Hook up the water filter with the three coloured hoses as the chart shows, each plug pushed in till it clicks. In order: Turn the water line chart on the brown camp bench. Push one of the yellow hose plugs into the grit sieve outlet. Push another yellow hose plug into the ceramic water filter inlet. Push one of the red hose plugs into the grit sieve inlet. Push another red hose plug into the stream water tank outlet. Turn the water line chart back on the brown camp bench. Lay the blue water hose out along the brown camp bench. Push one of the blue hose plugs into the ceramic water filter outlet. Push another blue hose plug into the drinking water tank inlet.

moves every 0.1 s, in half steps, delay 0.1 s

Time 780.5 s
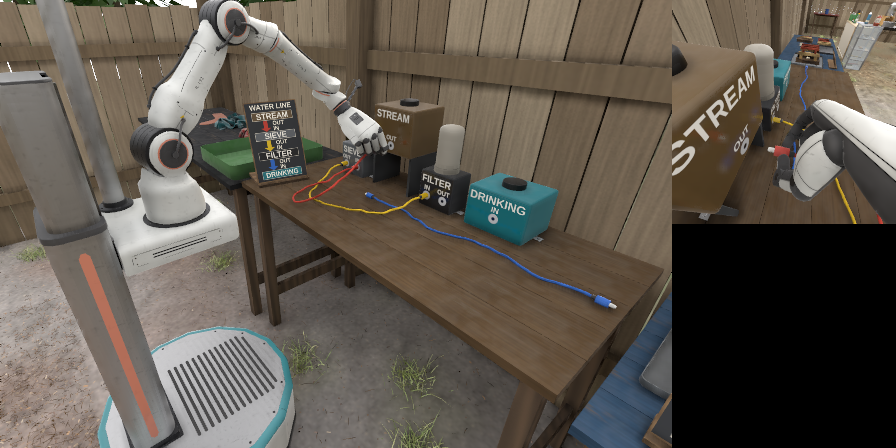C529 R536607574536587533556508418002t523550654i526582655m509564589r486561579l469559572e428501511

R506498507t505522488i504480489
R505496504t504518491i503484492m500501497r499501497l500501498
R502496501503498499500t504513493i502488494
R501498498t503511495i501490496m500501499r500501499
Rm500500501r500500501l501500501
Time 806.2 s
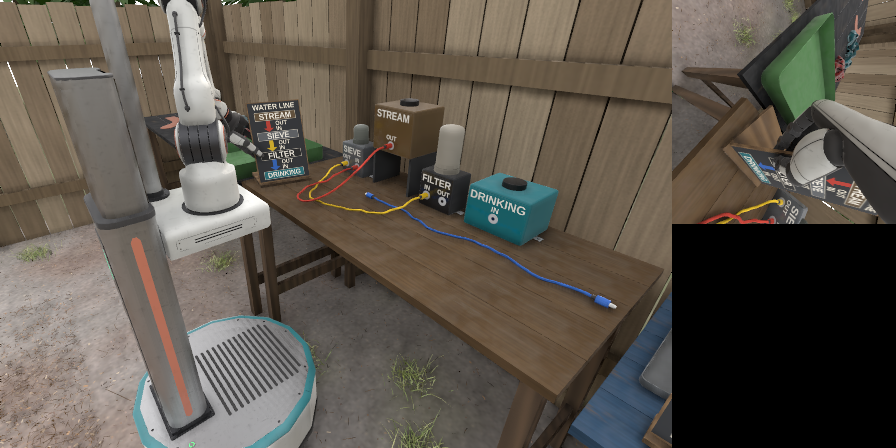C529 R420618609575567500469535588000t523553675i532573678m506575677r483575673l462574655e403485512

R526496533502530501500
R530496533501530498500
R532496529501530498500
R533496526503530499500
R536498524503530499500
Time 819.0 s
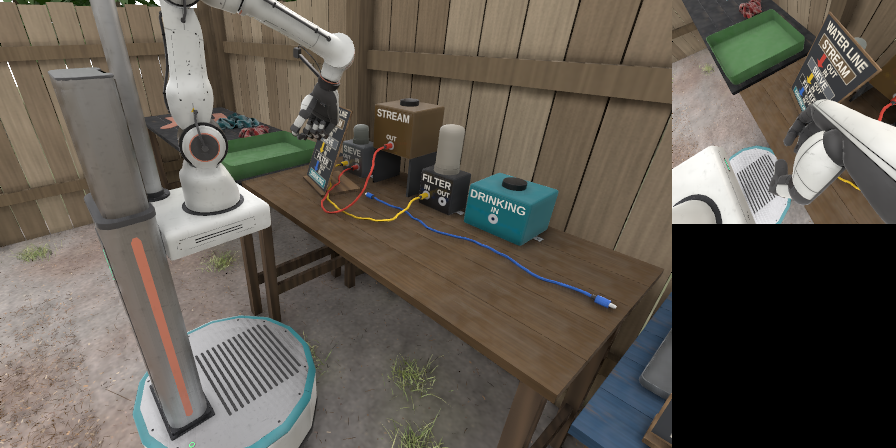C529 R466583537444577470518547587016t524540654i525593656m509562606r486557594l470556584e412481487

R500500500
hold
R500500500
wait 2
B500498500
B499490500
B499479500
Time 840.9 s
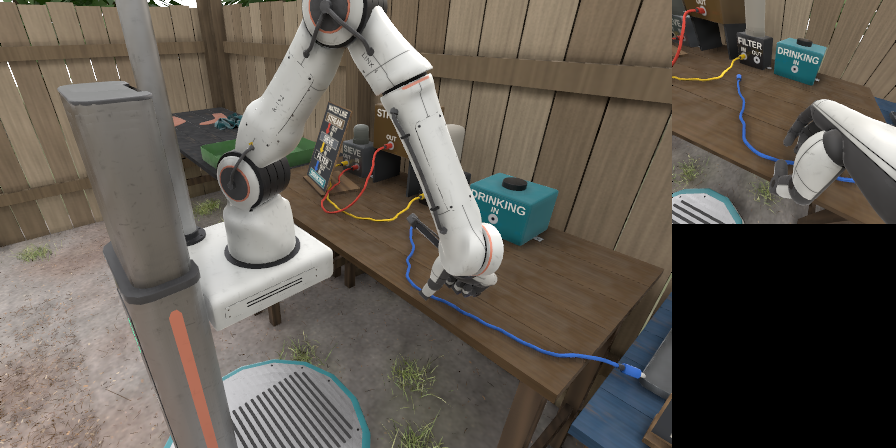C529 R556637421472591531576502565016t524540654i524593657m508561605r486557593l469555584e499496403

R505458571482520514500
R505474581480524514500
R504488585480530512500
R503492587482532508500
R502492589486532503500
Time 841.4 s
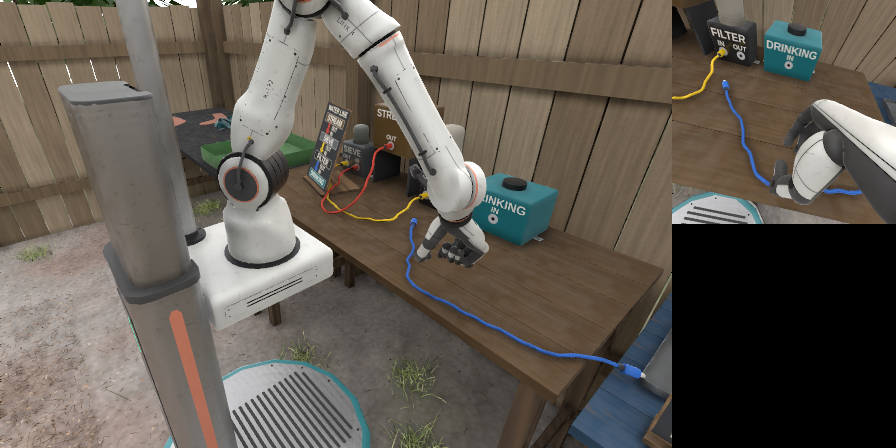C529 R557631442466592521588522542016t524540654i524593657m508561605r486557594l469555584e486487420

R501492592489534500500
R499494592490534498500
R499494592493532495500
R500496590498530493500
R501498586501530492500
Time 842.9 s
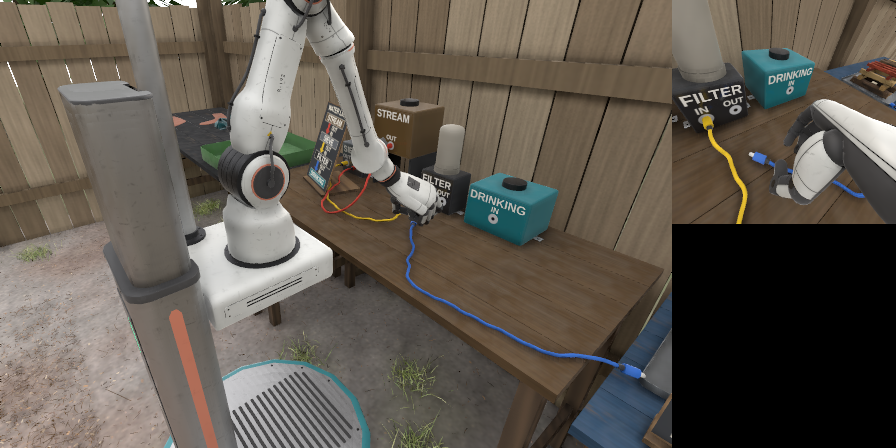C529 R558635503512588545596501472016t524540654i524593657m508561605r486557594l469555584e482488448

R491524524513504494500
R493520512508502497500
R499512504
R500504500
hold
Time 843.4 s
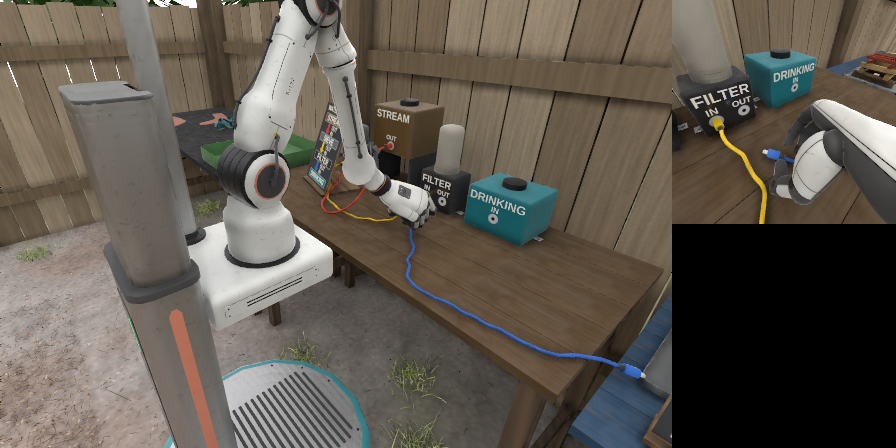C529 R557639508516585550595500470016t524540654i524593657m508561605r486557594l469555584e486492455

hold
R499498497
hold
R499498497
R500498496
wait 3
R510514508502498501500
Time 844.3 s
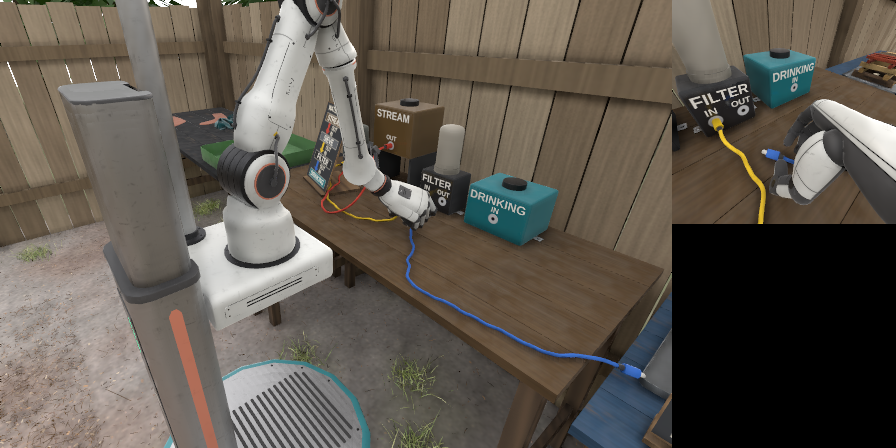C529 R557639507516585550595500470016t524540654i524593657m508561605r486557594l469555584e486491454

R517528517t500501500
R519536518
R514532514
R508526507t500501500i500499500
R503520503501500498500t500502500i500497500
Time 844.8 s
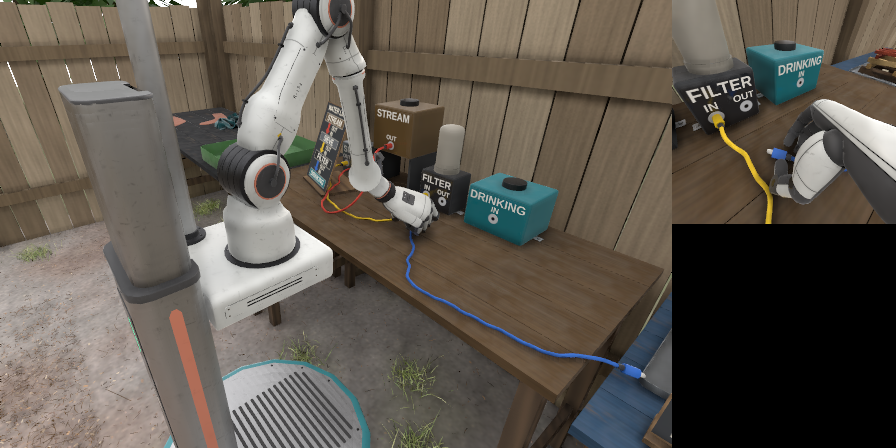C529 R561647511515585551596501471015t524541654i524593657m508561605r486557594l469555584e494498461

R501514498t500503499i500496498r500500499
R499510497t500501500i500497499r499500500
R499508497t500503500i501496500
R498508499m500501501
Rt499503501i500496501
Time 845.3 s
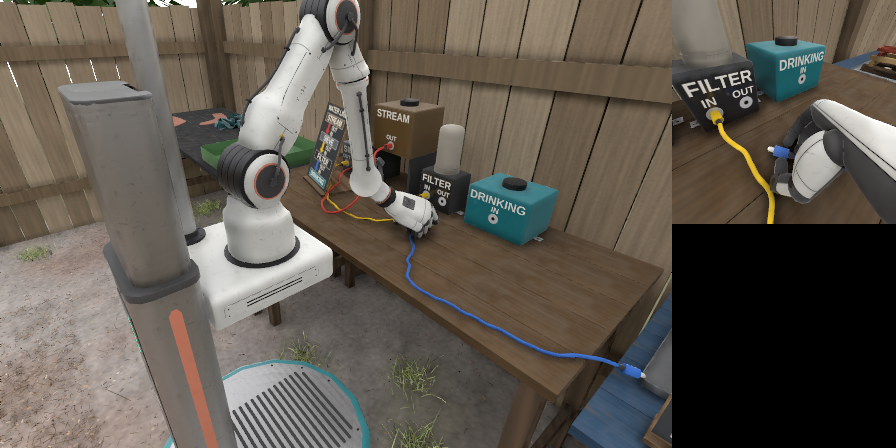C529 R561649512516584551596500471010t525543654i525589656m508561605r485557594l469555584e495499463

Rt499503501i500496501
Rt499503501i500496501
Rt499503501i500496501
R499498497t499504500i500496500
R497486497t499504498i500496498r500500499
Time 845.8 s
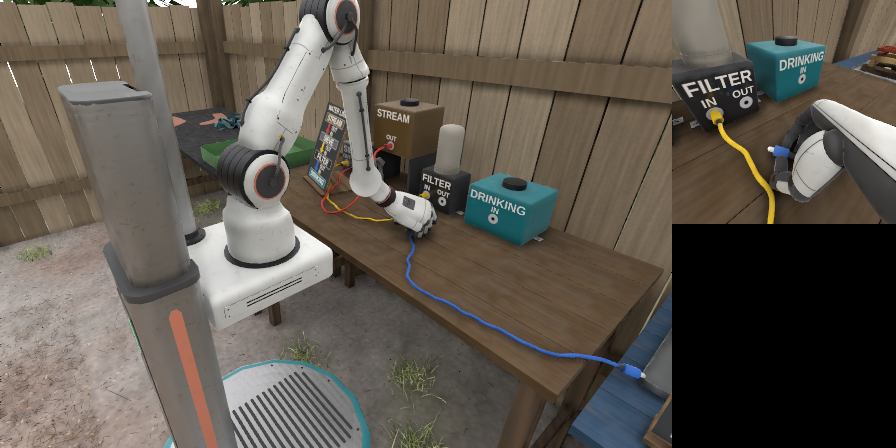C529 R561649512516584551596500471005t526546655i526584657m509562605r485557594l469555584e495499462

R498472499t501515493i503485492m500500496r500500496l501501497
R498460499t502520490i504481489l501501496
R499464497t501515494i502485493m500500495r500500496l502501496
R499474497t501511496i501488495m500500495r500500496l501501496
Rm500500496r500501496
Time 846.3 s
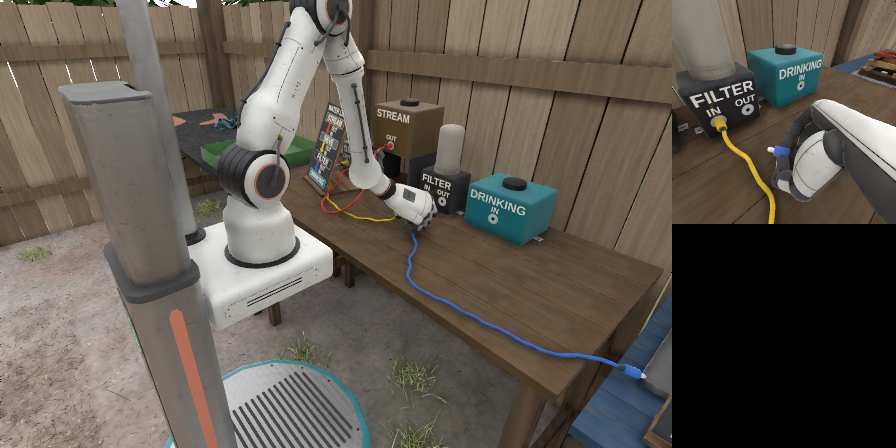C529 R561642511516585551596500471002t525549654i526582656m509562600r486557589l470556580e489494457

R500496500i502488494m500500496r500501496l500501497
Rm500500496r500501496l500501497
Rm500500496r500501496l500501497
R499496497m500500496r500501496l500501497
R496486500m500501496r500501497
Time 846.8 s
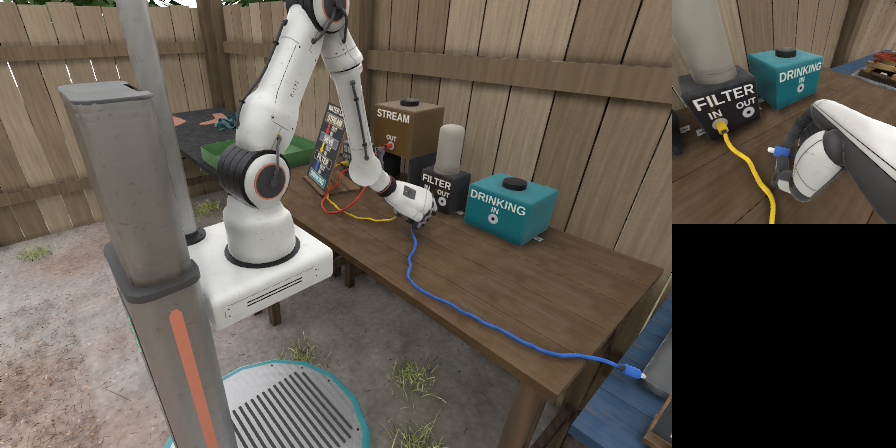C529 R561641512516585551596500471002t525549654i526582657m509562593r486559582l469558574e489494457

R492474505
R484464513m500502498r499502498l500501499
R477456521
R468448526501500498500
R465444529t501514494i503485492
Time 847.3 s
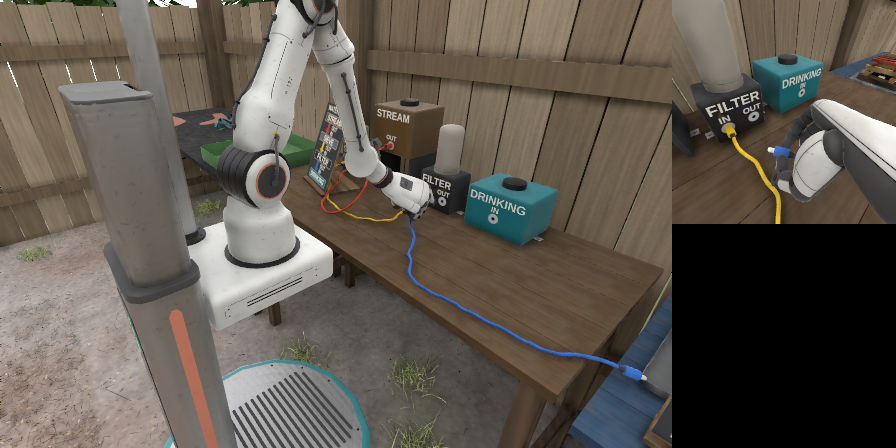C529 R557633515516584551595500470003t525549654i526582657m509564589r485560579l468560572e480489452

R464444533t502517492i504483490r500501500
R464446533501498498500t502520490i504480488
R465446534t503522489i504478486
R465444534t503524487i502476484
R467442535t504526487i503475484
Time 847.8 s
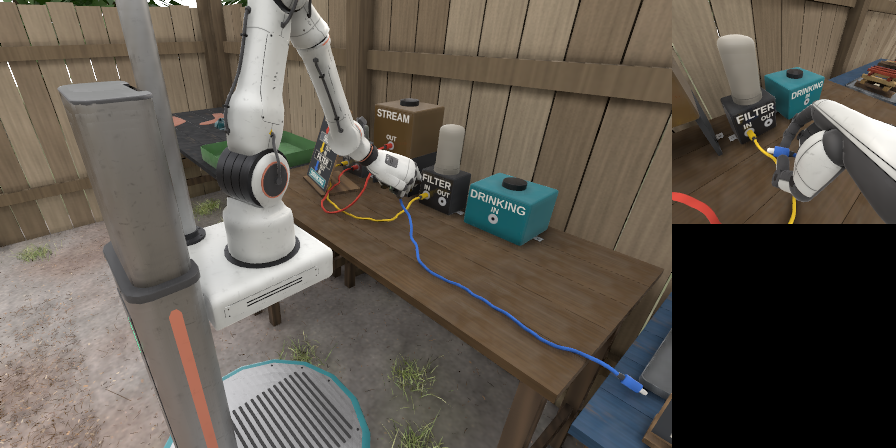C529 R547618524518584551595498470003t524549654i526582656m509564589r486561580l468560572e468484444

R468442533
R468444533501500503500i505475484
R468444533
R473448530499498504500
R477454526
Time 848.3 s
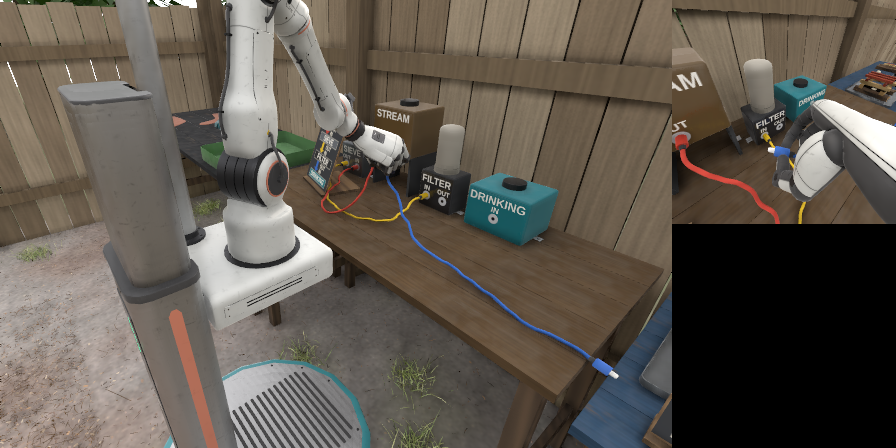C529 R538603533518584551595498470002t523549654i526582656m509564589r486561580l468560572e461482437

R484466520
R489478513501498503500
R493488506
R497492503
hold
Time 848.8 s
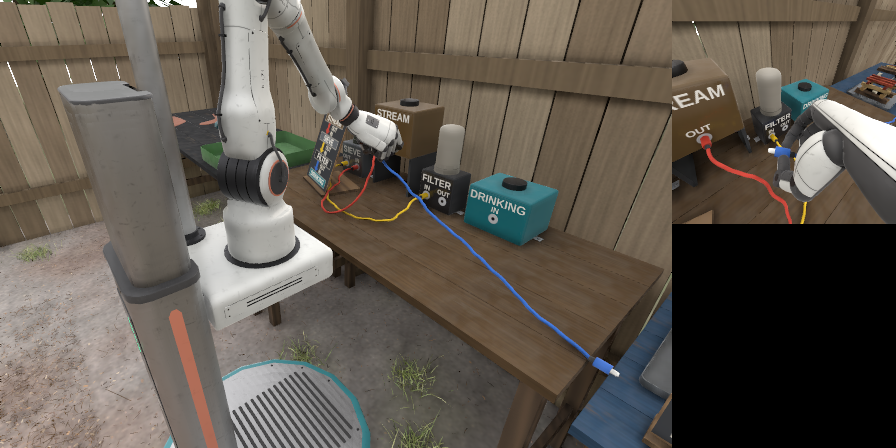C529 R535596537515585551596500471002t522550654i526582656m509564589r486561580l468560572e459481434

hold
hold
hold
hold
hold
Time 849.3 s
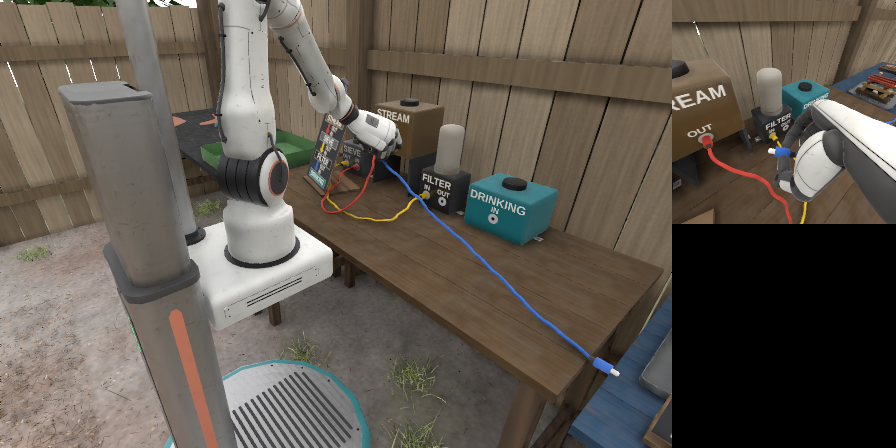C529 R535596537515584551596500472002t522550654i526582656m509564589r486561580l468560572e459481434

hold
hold
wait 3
Rt507525486
hold
hold
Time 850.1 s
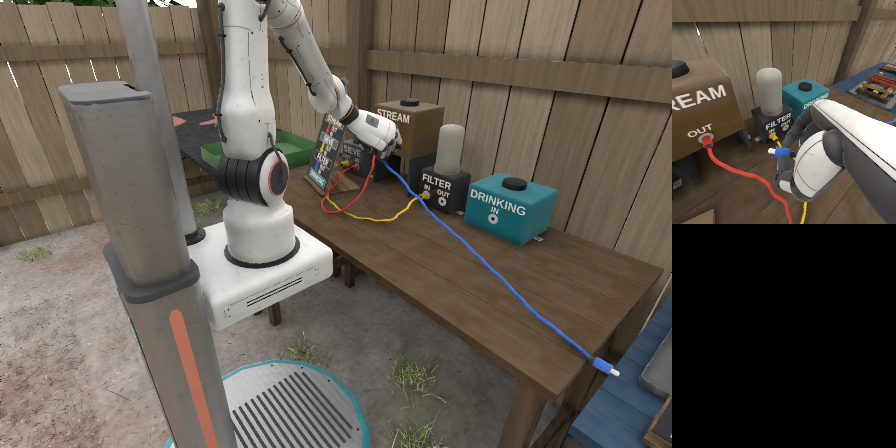C529 R535596537515584551596500472002t522549654i526582656m509564589r486561580l468560572e459481434

hold
R495490502500496500500
R490482505500490500500
R482472508498484499500
R479468509498480499500
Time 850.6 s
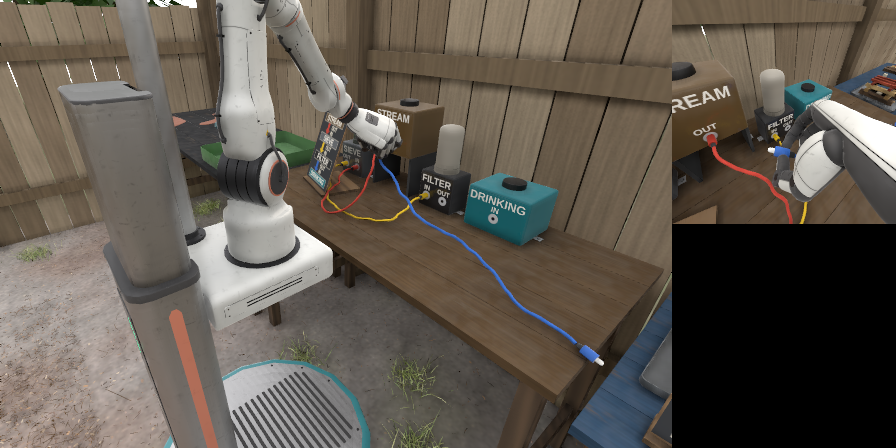C529 R533594538512584552597500477002t524549654i526582656m509564589r486561580l468560572e458481430

R477464508500476500500
R475460510502476501500
R472458511500480500500
R472460511500484500500t504524488i505477486
R473464509t503520491i504481489m500500498r500501498l500500499
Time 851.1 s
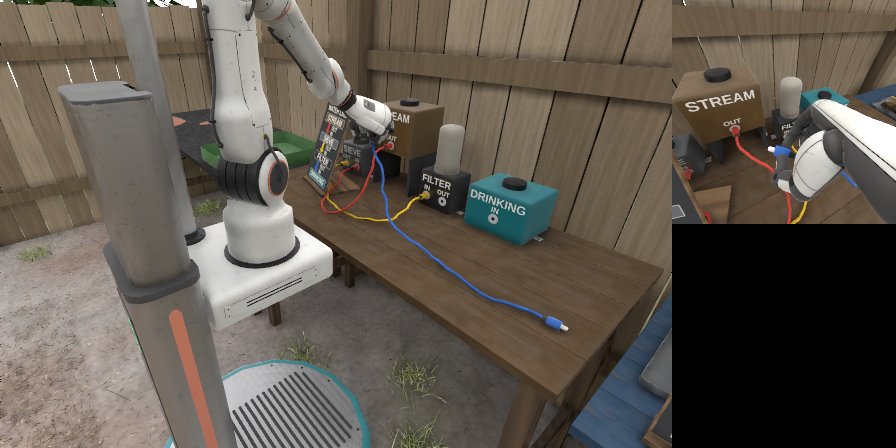C529 R525584541502585553600500497002t525549653i526582656m509564589r486561580l468560572e454481421

R476468508t502515493i503484491m500501497r500501497l500501498
R481476505t502511495i502488494r500501498
R488482504t502514494i503486492m500500501l501500500
R495490502t503517493i504484491r500500501l501499501
Rt502513494i503487493
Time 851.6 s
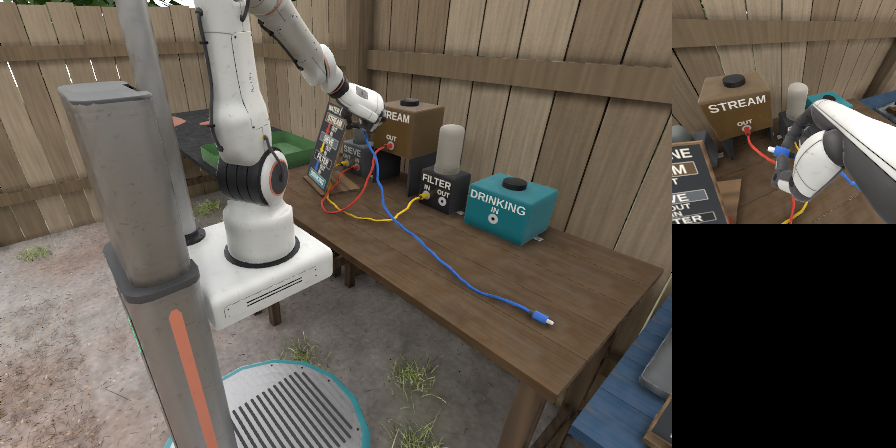C529 R520577543501585553600500499003t525549654i526582656m509565587r486562577l468560571e453481417

Rt502511496i501488494
Rt502511495
Rm500499501
hold
hold
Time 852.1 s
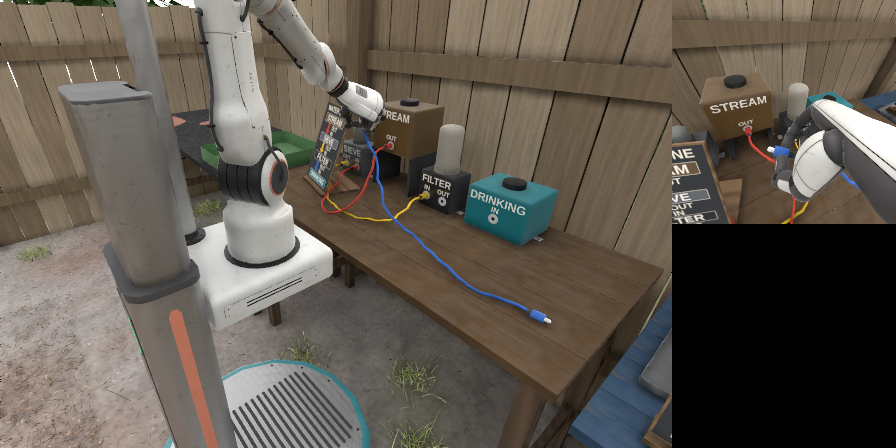C529 R520577544501585553600500499003t525549654i527582657m509564588r486562578l468560571e453481417

R503500499
hold
hold
hold
hold
R507502492500506500500
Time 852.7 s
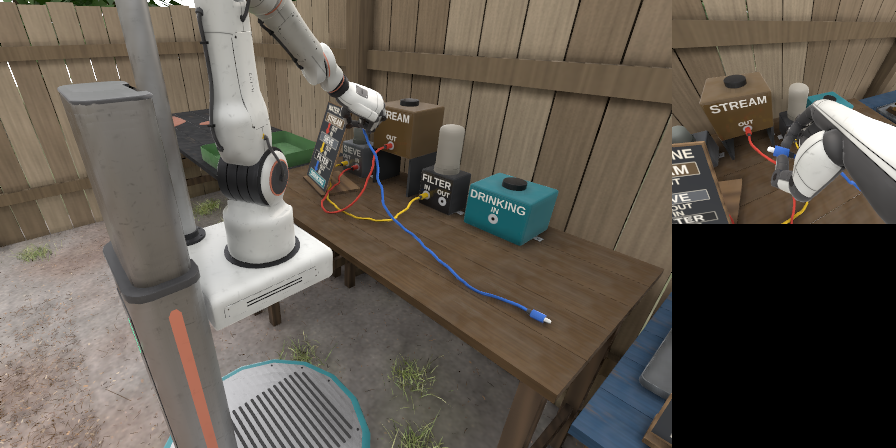C529 R520577544500585553600500499003t525549654i527582657m509564589r486562578l468560571e453481418

R514506486500514500500
R519510484500522500500
R524514482500528500500
R529516479500532500500t502513495i502487492r499500501l501500501
R530518477498534499500t502515494i502484491
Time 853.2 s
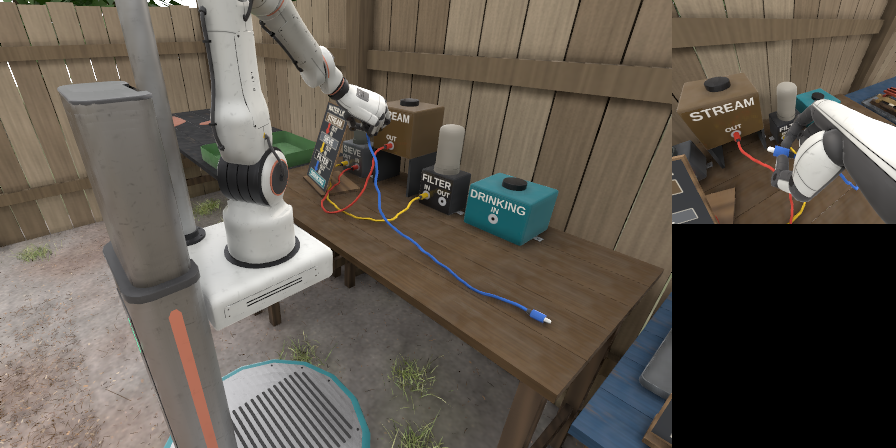C529 R525580540510584553598500481003t525549654i527582657m509564589r486562578l468560571e454481422

R530518477498534499500t502518492i503482489
R532518478500534500500t503521490i504480487
R532518478499534502500t503523488i503477485
R532518478497534501500t503526487i502475484
R532516478498534499500
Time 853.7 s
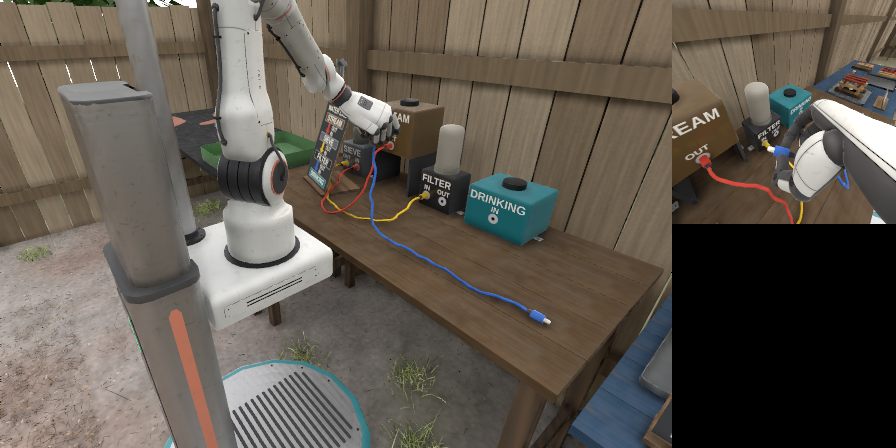C529 R535585534526584547587501451002t525549653i526582656m509564589r485561580l469560572e458481433

R531518480498534499500t504525487
R531518480500534500500
R532520478500532500500
R538530474506518496500
R543542472516504493500
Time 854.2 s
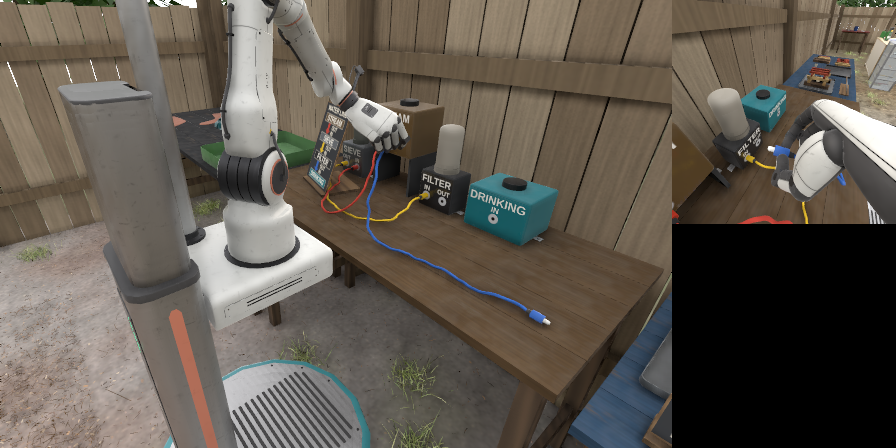C529 R544590528539584538569501427002t525549653i526582656m509564589r485561580l469560572e463483444

R539552470524494494500
R532554474527490496500
R523552479529488498500
R517548483529488503500
R517544483525488508500
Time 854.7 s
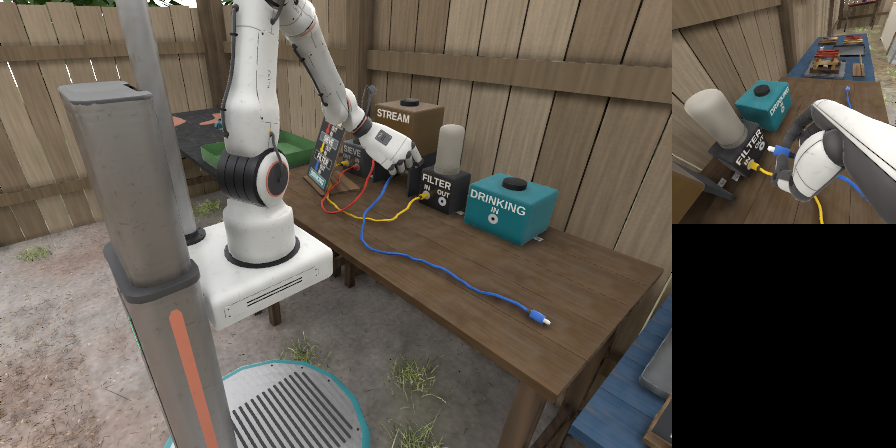C529 R554604524538572558573515434002t525549653i526582656m509564589r485561580l469560572e466483442

R519536484522488511500
R522532487521490512500
R522530487518492515500
R522528487512492518500
R522530487510494519500
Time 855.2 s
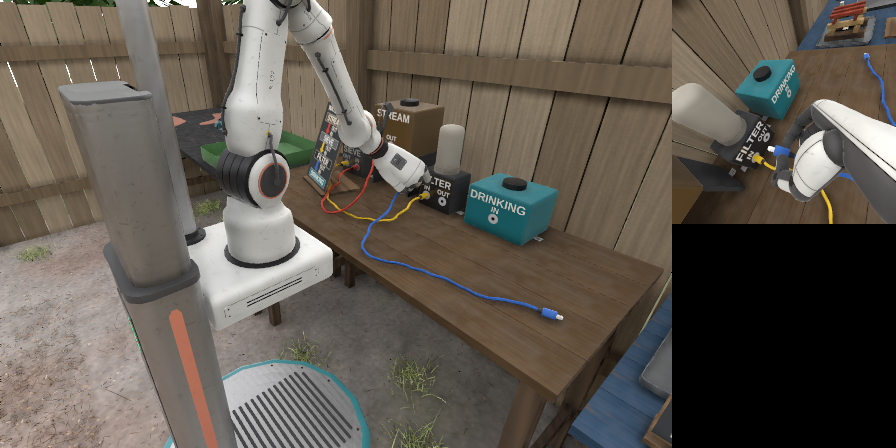C529 R559613522525562574576535445002t525549653i526582656m509564589r485561580l469560572e472484443

R520532488509494521500
R517534489507496522500
R516536491502498522500
R511538494500498523500
R508532497498498521500
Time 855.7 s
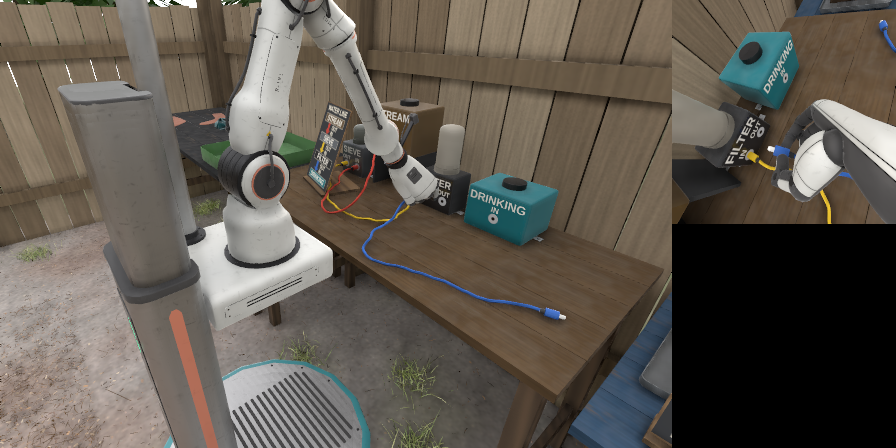C529 R564622520510561578568553450002t525549653i526582656m509564589r485561580l469560572e482487445

R506524496496500516500
R506522496496502511500
R505522498493502512500t502523488i504477485r500500499
R509526504491504513500t502519491i504480488m500501498r500501498l500501498
R516536504485508518500t501515494i502484491m500501497r500501497
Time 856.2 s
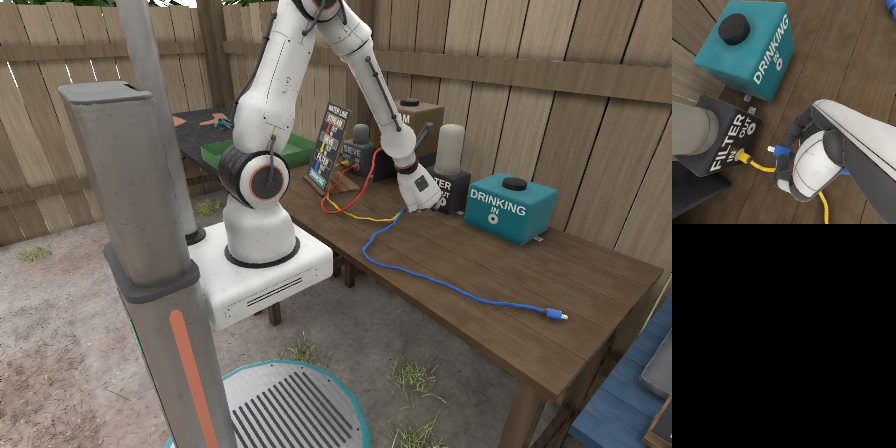C529 R565629521501564577560561448002t525549653i526582656m509564589r485561579l469560572e488490449

R525542508483510517500t502516493i504483490m500501499r500501499l500500499
R537538514480512512500t502519491i504481488m500500501l501499501
R537526516484510507500t502521490i504478487r500500501
R528512515491506501500t503524488i502476485m500499501
R517504511t504525487i503475484
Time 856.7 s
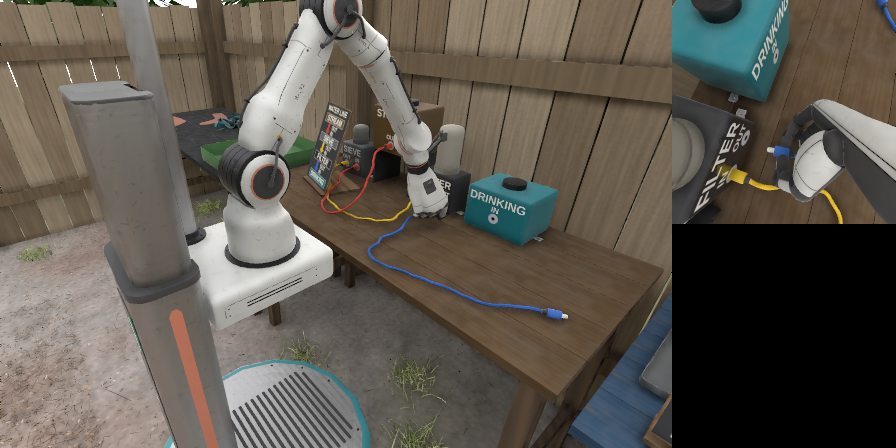C529 R573639524500575567548559434003t524549654i527582656m509565588r486562578l468560571e497498458

R512500509498502499500t504523488i505477485
R507498505t503519491i504480489m500501499r500500499
R504496501t502515493i503484491m500501498r499501498l500501498
R501500498t502511496i502488494l500501499
Rm500500501r499500500l501500500
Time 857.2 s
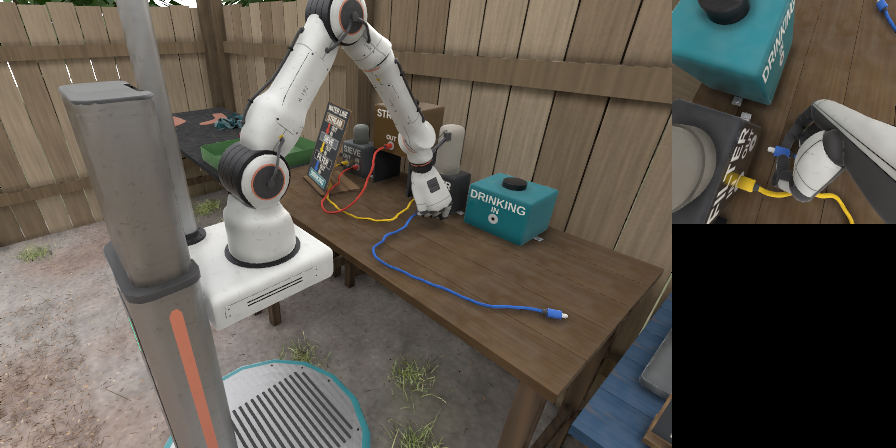C529 R576640525501575566547558433003t524549654i526582656m509565587r485562577l468561570e498499459

Rr500500501l501499501
hold
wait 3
R498496499
hold
hold
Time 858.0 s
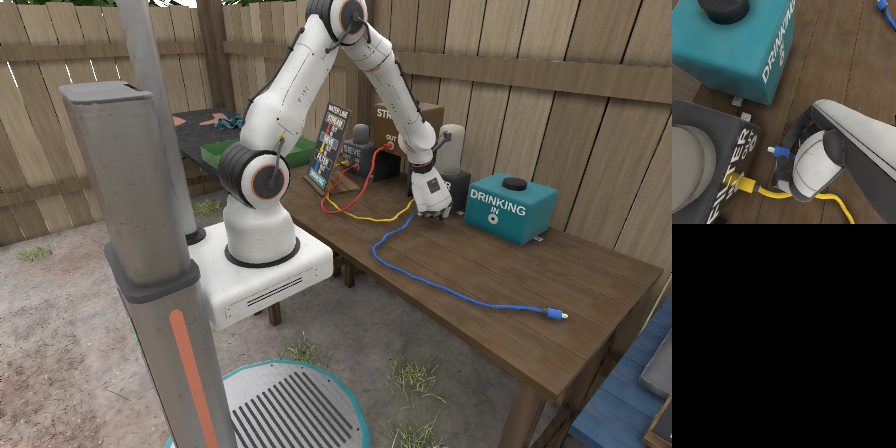C529 R576640526501575566547558433004t524548654i526582656m509565588r485562578l468560571e498499459

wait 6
R505500504
R512500509
R517500511501500498500
R518498509
R516498508501500498500
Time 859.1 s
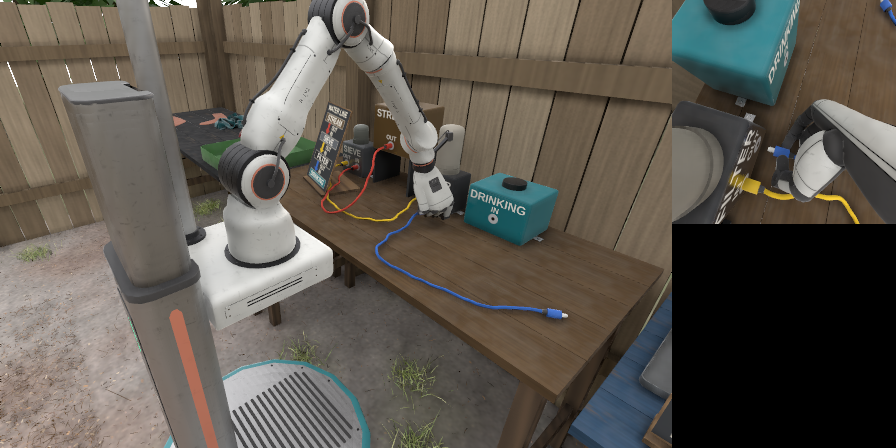C529 R579640528501575566547557433004t524548654i526582656m509565588r485562578l468560571e500501460

R515498510501500498500
R513498509
R512496509
R510496506500502500500
R509494505499504502500
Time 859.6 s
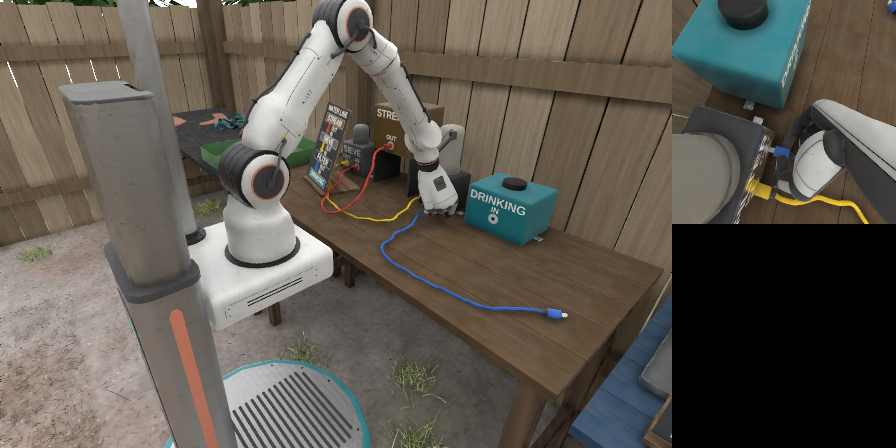C529 R583640530502575566548557433004t524548654i526582656m509565588r485562578l468560571e502503462

R507492505t502514493i503486492m500499501r500499501l501500501
R507494505t502517492i503483490
Rt503520491i504481489
Rt504522489i505478487
Rt505524488i505476485
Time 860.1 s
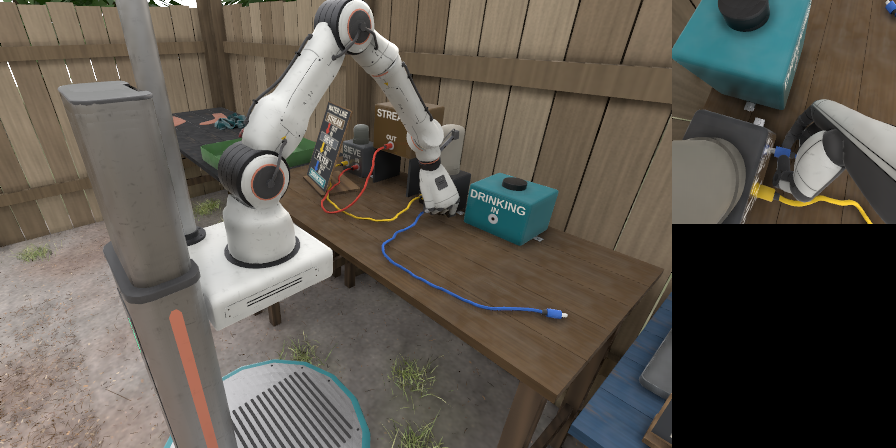C529 R583640531502576565546557432002t523549654i526582656m509564589r486561579l468560572e502504462

Rt505525487i505475484
R502494505500502500500
R503494508500506500500i505475484
R505494510499508497500
R508492512499508497500
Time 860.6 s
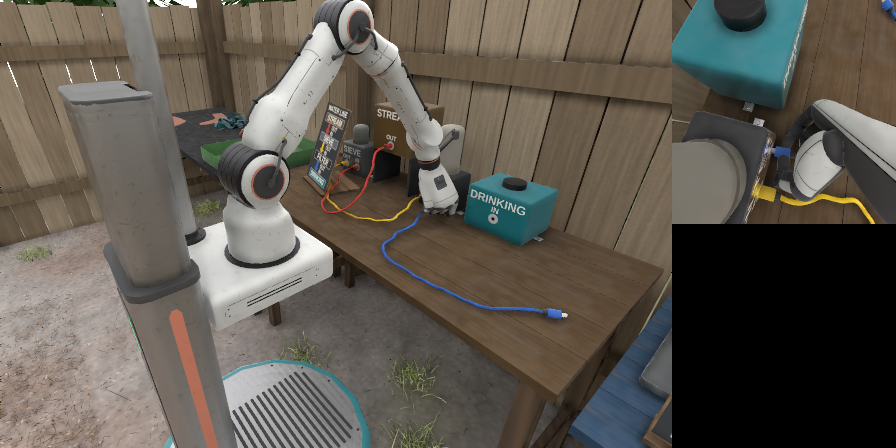C529 R583640531505576565543557430002t522550654i526582656m509564589r486561579l468560572e502504463

R512492513500504500500
R513490511499502502500
R514490514499502502500
R517490517500502500500
R519490518
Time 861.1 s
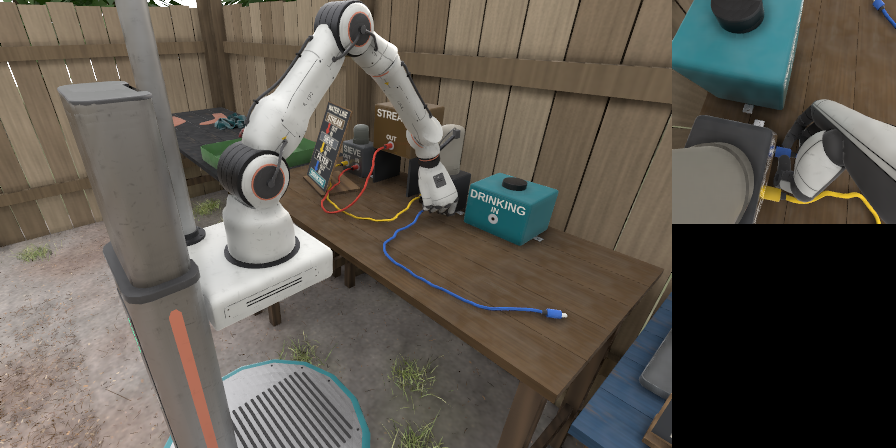C529 R585640532507577564539557427002t521550653i526582656m509564589r486561579l468560572e503505464

hold
R516492515
R506496507501494496500
R502498501504490495500
R500498500504492495500
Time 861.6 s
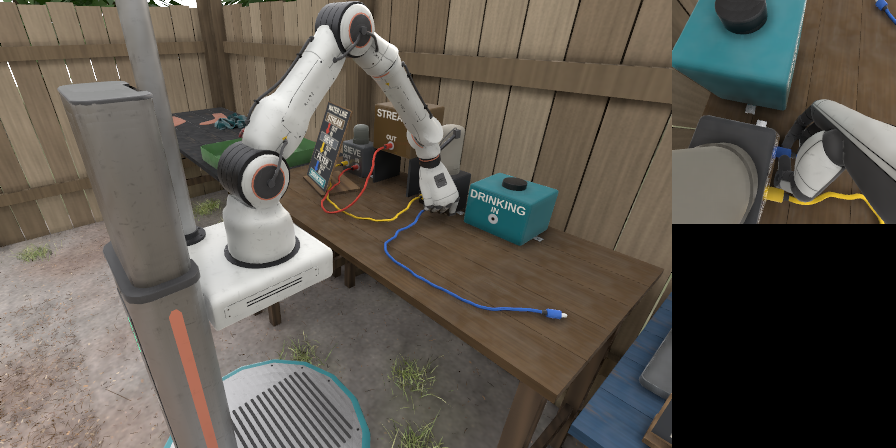C529 R585640533506576565542557429002t522550653i526581656m509564589r486561579l468560572e503505464

hold
hold
R498498499
R496498499500500500500
R495498496
Rt504521489i504479488m500500499r500501499
